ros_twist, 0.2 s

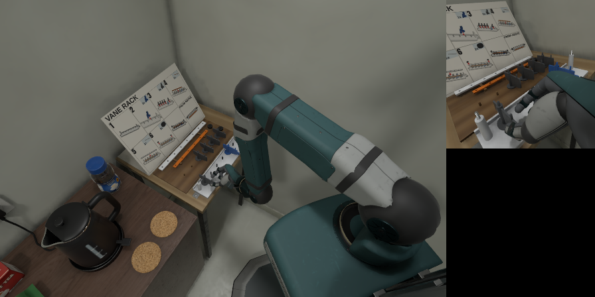R 467 221 54, 28 71 -65, 93 -37 0, 11, tips 15 28 125, 15 65 126, 6 44 74. Base. Camera -9 342 878, 59 -20 -79, -32 -95 0

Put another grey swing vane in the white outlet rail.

twist: {linear: {x: -0.007, y: 0.011, z: 0.036}, angular: {x: 0.00, y: 0.00, z: 0.00}}
gripper: {position: 0.011}
thumb: {thumb_x: 0.000, thumb_y: 0.000, thumb_z: 0.000}
index: {index_x: 0.000, index_y: 0.000, index_z: 0.000}
middle: {middle_x: 0.000, middle_y: 0.000, middle_z: 0.000}
cmd_vel: {linear: {x: 0.000, y: 0.000}, angular: {z: 0.00}}
